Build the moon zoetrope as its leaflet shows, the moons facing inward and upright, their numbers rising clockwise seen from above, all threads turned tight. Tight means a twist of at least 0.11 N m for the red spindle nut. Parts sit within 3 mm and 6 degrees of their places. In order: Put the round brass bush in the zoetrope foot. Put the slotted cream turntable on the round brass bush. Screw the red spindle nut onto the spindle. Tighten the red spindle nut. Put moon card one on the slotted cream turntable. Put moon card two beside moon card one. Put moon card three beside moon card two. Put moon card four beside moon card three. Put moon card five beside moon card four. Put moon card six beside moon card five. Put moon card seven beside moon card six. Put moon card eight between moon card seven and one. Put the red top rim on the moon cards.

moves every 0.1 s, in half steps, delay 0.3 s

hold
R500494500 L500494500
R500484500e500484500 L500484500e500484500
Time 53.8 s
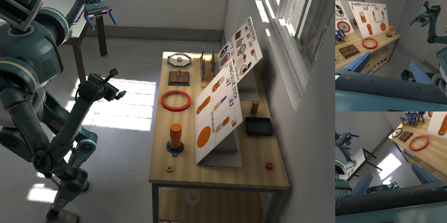C542 R446701516517550585583538460110e396730442 L426692620548544424417496445110e355729671

R500474500e498474500 L500474500e498474498
R500476500e496474499 L500476500e496474497
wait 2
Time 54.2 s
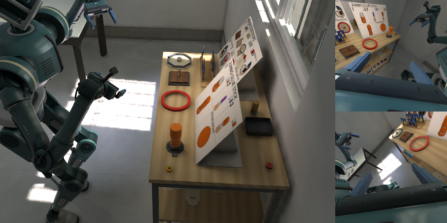C542 R446699516517550585583538460110e396729442 L426690620548544424417496445110e356727671

R500500500 L500500500
hold
hold
hold
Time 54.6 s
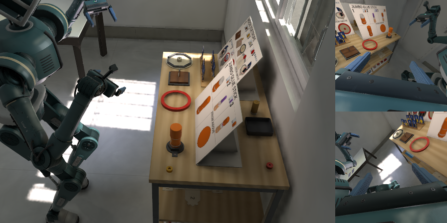C542 R446697516517550585583538460110e395726442 L426688620548544424417496445110e355724671

B502502500
B507507500
B512512500
B516516500
B520520500
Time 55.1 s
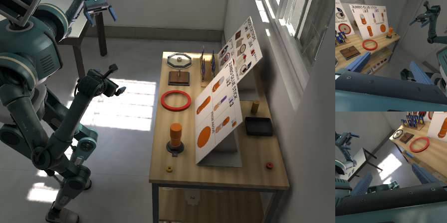C542 R447696517517550585583538460110e397726443 L426687621548544424417496445110e356724672

B525524500
B528528500
B531531500
B534534500
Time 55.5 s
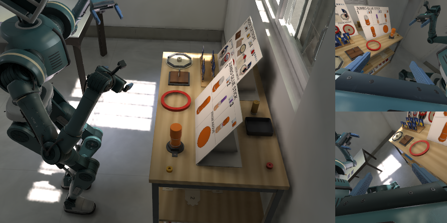C542 R454696523517550585583538460110e403726448 L434687628548544424417496445110e362724677

B536536500
B537537500
B538538500
B538538500
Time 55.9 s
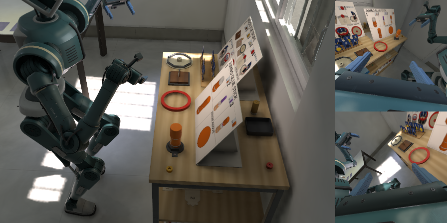C542 R469696536517550585583538460110e416726461 L449688641548544424417496445110e376724689

B537537500
B536536500
B535535500
B533533500
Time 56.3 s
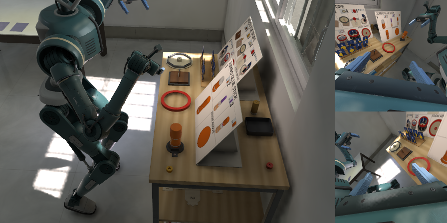C542 R486696552517550585583538460110e434726476 L466688656548544424417496445110e393724705

B530530500
B526526500
B523523500
B519519500
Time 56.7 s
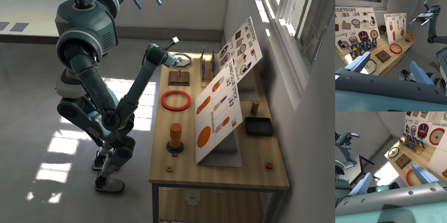C542 R502696566517550585583538460110e449726490 L481688670548544424417496445110e409724719

B514514500
B509509500
B505505500
hold
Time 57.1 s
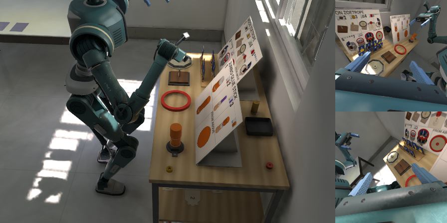C542 R512696574517551585583538460110e460726500 L491688679548544424417496445110e420724728

hold
hold
hold
hold
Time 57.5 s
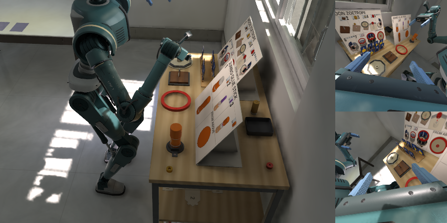C542 R513696576517550585583538460110e463726502 L493688680548544424417496445110e423724731

hold
L500500498
L503500496
L505500493500502502500e510500502
L508500489500504502500e518500503
L513502486500504502500e520498503
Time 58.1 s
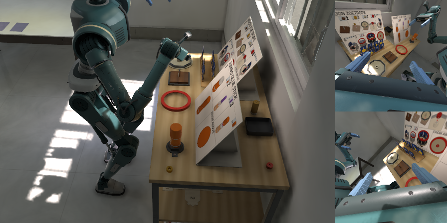C542 R513696576517550585583538460110e463726502 L493688680548544424417496445110e423724731

L513502482500504502500e522498504
L514500478499504504500e528496505
L517502474499506504500e532494504
L519502471501506504500e534492504
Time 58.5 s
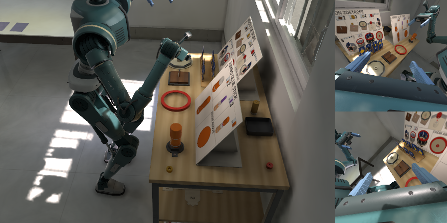C542 R513696576517550585583538460110e463726502 L496688677545544423415494447110e427724732

L520504469503506505500e537490507
L520504467503506505500e539486507
L520504465503506507500e539484507
L521506463505506507500e542480505
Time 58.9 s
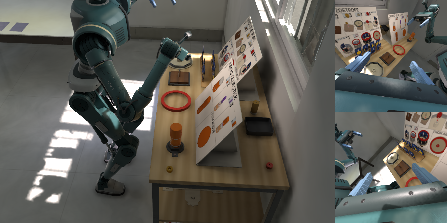C542 R513696576517550585583538460110e463726502 L499688671540547421413492451110e434722733

L521510463509504508500e541478507
L520512465509502508500e539476507
L520512467509502506500e537472507
L520514469511500506500e535468506
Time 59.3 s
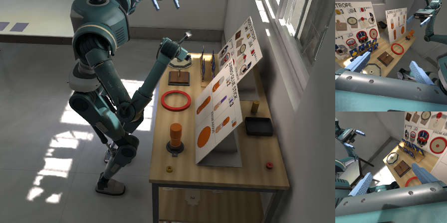C542 R513696576517550585583538460110e463726502 L503690664535551421412489454110e441719734

L519518471513498508500e535464506
L519522475515498509500e531462507
L520524481515496507500e528460505
L520524487515492507500e521460508
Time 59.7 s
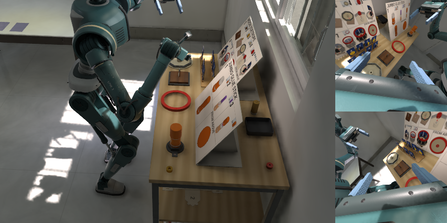C542 R513696576517550585583538460110e463726502 L508693656531560426412488454110e451710736

L519528493517490507500e517458509
L518530501517490507500e513458506
L519530507515488505500e505458507
L520530514515484505500e498458512
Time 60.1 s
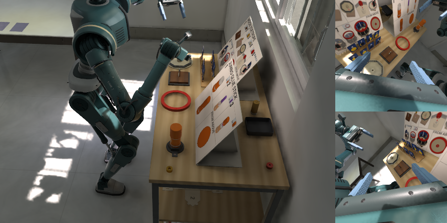C542 R513696576517550585583538460110e463726502 L512698653530569434415488449110e455704737

L521530520515484505500e496458511
L520530526515482505500e497462508
L519530532513482504500e493464505
L516528535511482504500e486472508
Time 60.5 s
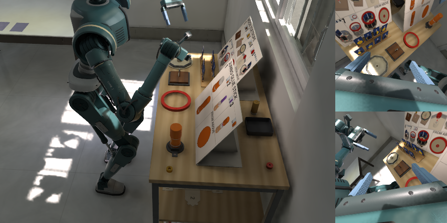C542 R513696576517550585583538460110e463726502 L516705655533577446421491440110e457695739

L514526537511480504500e486472508
L513526539511480504500e486474508
L513524539510480504500e484478507
L509524540508482503500e482482509
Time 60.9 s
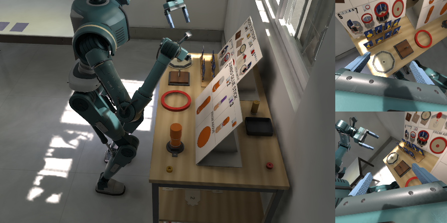C542 R513696576517550585583538460110e463726502 L520711662536583458430495429110e455688741

L508522538506482501500e481486507
L506520538506484501500e483492505
L504518533504484503500e485492505
Re498498498 L505516531504486503500e483492503
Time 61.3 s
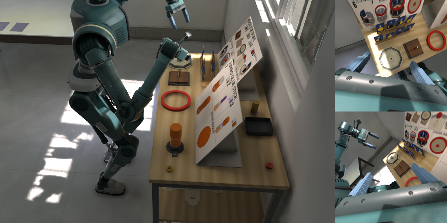C542 R513697576517550585583538460110e463726502 L522716670539586469440498420110e452683742

L503516527502488500500e485494503
L502514525502488500500e485498503
L499512520502490502500e489498502
L499508516502492500500e491498503
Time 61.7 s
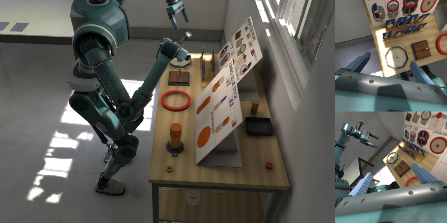C542 R513696576517550585583538460110e463725502 L524720677541588475450499414110e448681743

L500508514502494500500e492500501
L501506508e496500501
L501502504500498500500e498500500
L500500502e498500500
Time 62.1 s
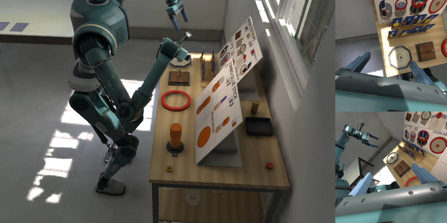C542 R513696576517550585583538460110e462725502 L524722681543588479456500410110e446680743

Le500500500
L500500500
hold
R499502494500502500460 L500504500500500500460
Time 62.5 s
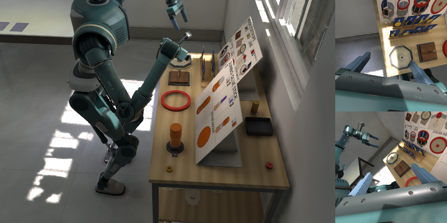C542 R513696576517550585583538460110e462725502 L524723682543588480457500410110e445680743

R500512465495512503460 L500524500500500500460
R498524431489526506460 L500542500500500500460
R497536400484538507460 L500546498500500500460
R496542382484544509460e405492451 L500538498500500500460
R496544373482546509461e405494463 L500524500500500500463
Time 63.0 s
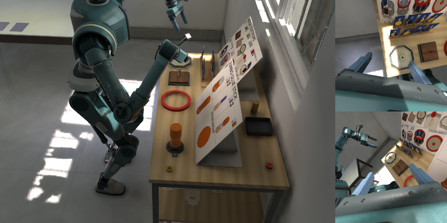C542 R513698571522553582580539454095e460725500 L524727682543588480457500410097e445680744

R494544371480548511500e411494474
R493544369480548511500e420498484
R493544369482548511500e430504494
R493546367482548511500e443508502
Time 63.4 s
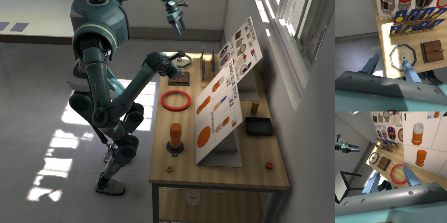C542 R512707546542564564558535427059e441723490 L524733682542588480457500410061e445682743

R493544367480548511500
R491546366480550511500
R489544366482550511500
R487544366482550511500
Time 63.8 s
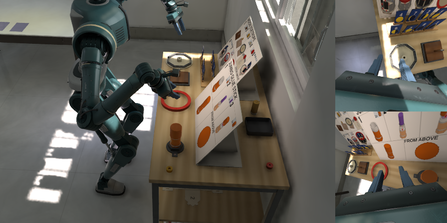C542 R511717514556576534522526406042e423724489 L524733682543588480457500410046e445681743

R487544366480548511500
R487548366480548511500
R486552374482546511500
R488564405486536508500
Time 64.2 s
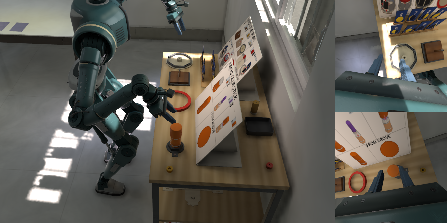C542 R508725489557582506490515402042e417725490 L524733682543588480457500410046e445681743

R493576438491524505500
R496584465495514503500
R497580481496508501500
R497572491
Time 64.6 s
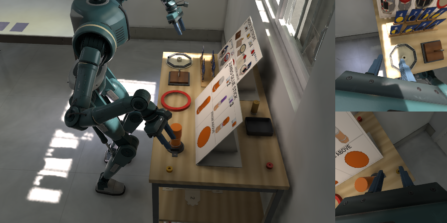C542 R506737466550585482462503408042e414724490 L524733682543588480457500410046e445681743

R499560496e494524523
R500536498
hold
hold
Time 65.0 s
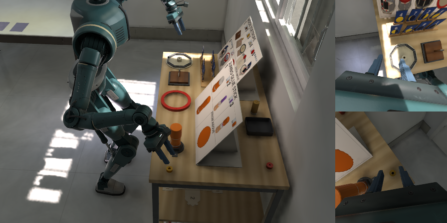C542 R505753463548585477457500410042e410729494 L524733682543588480457500410046e445681743

hold
R501528504500502500500
R503556507
R503564505
R502552500
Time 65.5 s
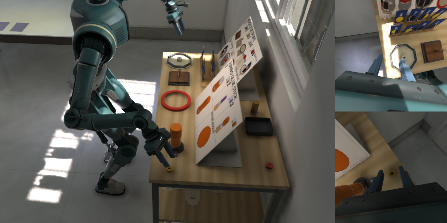C542 R505756463548585477457500410042e410731496 L524733682543588480457500410046e445681743

R500532500
R500512500
hold
R500500502500500502478
